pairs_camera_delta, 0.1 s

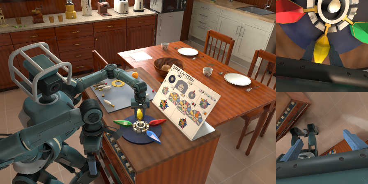R -149 233 788, -3 83 55, -1 55 -83, 110. L 10 148 1373, -2 83 55, -100 2 -7, 37. Base. Camera 911, 2 -83 -55

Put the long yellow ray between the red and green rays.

R: position x=+0 y=+0 z=+0 | L: position x=-1 y=+4 z=+3 rotation rx=+0.0 ry=+0.0 rz=+0.2 grip=-36 | base forward=+0 left=+0 turn_left=+0.0
